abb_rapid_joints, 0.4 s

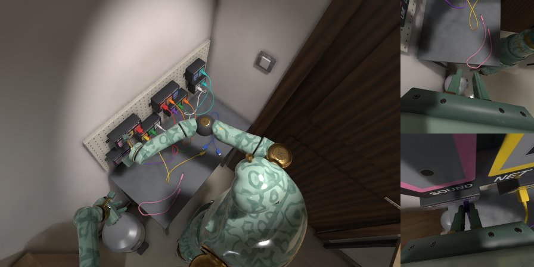R joints 94 -4 -102 63 90 -84 101, 599 50 1011, 48 -2 -87, -5 -100 0, 12. L joints 83 58 -89 93 136 -83 -48, 466 246 993, -9 -49 -86, -98 18 0, 26. Torso joints 379. Base. Camera 170 260 2103, 19 -42 -89, -80 -58 11
T_ROB_R: MoveAbsJ [93.8,-3.7,-101.9,63.1,89.6,-83.6,101.0], vmax, fine, tool0;
T_ROB_R: g_MoveTo 11.8;
T_ROB_L: MoveAbsJ [83.5,57.8,-89.4,92.9,136.1,-82.9,-48.4], vmax, fine, tool0;
T_ROB_L: g_MoveTo 25.8;
Set_torso [378.5];
Set_base [0.0,0.0,0.0];

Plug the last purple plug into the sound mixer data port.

T_ROB_R: MoveAbsJ [93.4,-4.0,-102.7,62.8,85.9,-81.7,101.8], vmax, fine, tool0;
T_ROB_R: g_MoveTo 0.0;
T_ROB_L: MoveAbsJ [83.4,57.4,-89.4,92.1,136.4,-83.1,-48.7], vmax, fine, tool0;
Set_base [0.1,0.0,0.0];
